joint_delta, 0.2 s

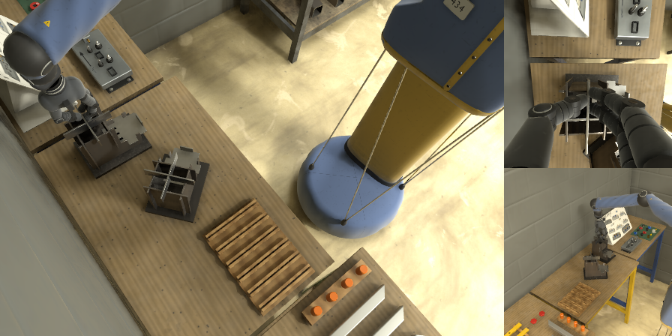R joints 98 39 -127 51 -77 20 -69, 902 -635 188, -12 -10 -99, -98 18 10, 0, tips 0 -11 176, 15 9 178, -15 10 178. Torso joints 868. Base. Camera 1037 78 1187, -34 -24 -91, -70 71 8

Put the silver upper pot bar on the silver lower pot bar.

R499499500499501500500500t500499500i500501500m500501500
